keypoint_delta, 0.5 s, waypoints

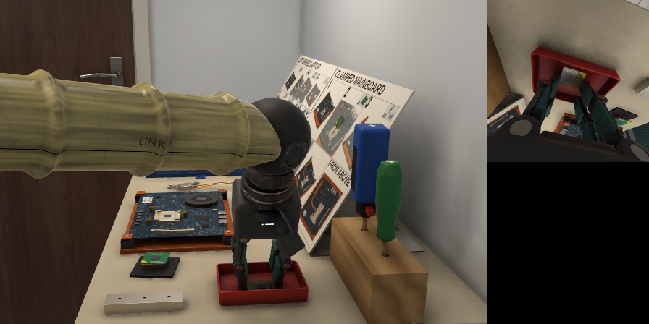R 23 333 669, -4 90 43, -99 0 -10, 37. Base. Camera 365, 0 26 97, 100 0 0

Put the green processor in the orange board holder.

R501496500514502501483500499 B500500500
